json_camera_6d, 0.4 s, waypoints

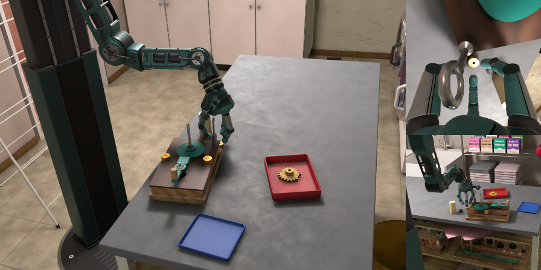R 52 1 1339, 7 85 52, -58 -39 72, 33, tips 0 -25 152, 22 13 152, -22 12 152. Base. Camera 747, -7 -85 -52
{"arm": {"position": [0.052, 0.001, 1.339], "rotation": [-0.813, 0.355, -0.460, -0.577, -0.393, 0.716], "gripper": 0.033, "thumb": [0.000, -0.025, 0.152], "index": [0.022, 0.013, 0.152], "middle": [-0.022, 0.012, 0.152]}, "base": [0.000, 0.000, 0.000]}

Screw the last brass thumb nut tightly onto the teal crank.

{"arm": {"position": [0.052, 0.023, 1.352], "rotation": [-0.809, 0.360, -0.466, -0.584, -0.390, 0.712], "gripper": 0.034, "thumb": [0.000, -0.025, 0.152], "index": [0.022, 0.013, 0.152], "middle": [-0.022, 0.013, 0.153]}, "base": [0.000, 0.000, 0.000]}
